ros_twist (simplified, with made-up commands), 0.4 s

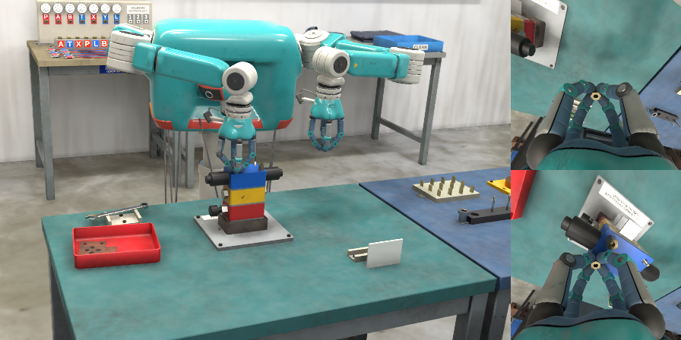R 509 -38 178, 0 -1 -100, 2 100 -1, 8, tips 0 -11 123, 10 0 123, 0 11 122, -11 0 123. L 440 201 206, -1 2 -100, -99 15 2, 8, tips 0 11 122, 11 0 123, 0 -11 123, -11 0 123. Base. Camera 1977 -307 707, -92 20 -34, 19 98 5

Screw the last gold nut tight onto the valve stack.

right_twist: {linear: {x: 0.001, y: -0.001, z: 0.003}, angular: {x: 0.00, y: 0.00, z: 0.47}}
right_gripper: {position: 0.013}
right_thumb: {thumb_x: 0.000, thumb_y: -0.035, thumb_z: 0.015}
right_index: {index_x: 0.048, index_y: 0.000, index_z: 0.023}
right_middle: {middle_x: 0.003, middle_y: 0.045, middle_z: 0.021}
right_ring: {ring_x: -0.052, ring_y: 0.000, ring_z: 0.026}
left_twist: {linear: {x: 0.000, y: 0.000, z: 0.000}, angular: {x: 0.00, y: 0.00, z: 0.00}}
left_gripper: {position: 0.000}
left_thumb: {thumb_x: 0.000, thumb_y: 0.000, thumb_z: 0.000}
left_index: {index_x: 0.000, index_y: 0.000, index_z: 0.000}
left_middle: {middle_x: 0.000, middle_y: 0.000, middle_z: 0.000}
left_ring: {ring_x: 0.000, ring_y: 0.000, ring_z: 0.000}
cmd_vel: {linear: {x: 0.000, y: 0.000}, angular: {z: 0.000}}
